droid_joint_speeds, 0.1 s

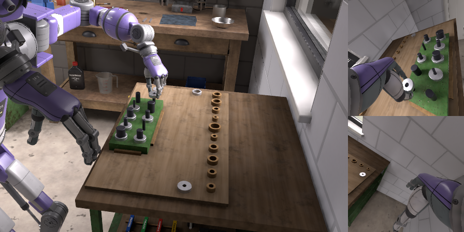R joints 29 116 21 112 104 -66 32, 457 -337 325, 0 0 -100, 100 0 0, 96, tips 15 -12 123, 21 106 124, 4 106 125, -13 107 122. L joints 108 92 -87 114 102 -49 -24, 433 346 87, 0 0 -100, -77 64 0, 21, tips 15 -22 124, 15 -71 125, 6 -45 63, -10 -43 55. Torso joints 413. Base. Camera 742 -783 690, -17 84 -51, 97 22 4

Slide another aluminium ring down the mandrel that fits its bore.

[0.00, 0.00, 0.00, 0.00, 0.00, 0.00, 0.00, 0.00, 0.000, 0.000, 0.000, 0.000, 0.000, 0.000, 0.000, 0.000, 0.000, 0.000, 0.000, 0.000, -0.17, -0.04, -0.12, -0.04, -0.06, 0.25, -0.08, 0.94, 0.000, 0.000, 0.000, -0.001, -0.019, 0.013, 0.000, 0.000, 0.000, 0.000, 0.000, 0.000, 0.000, 0.000, 0.000, 0.00]
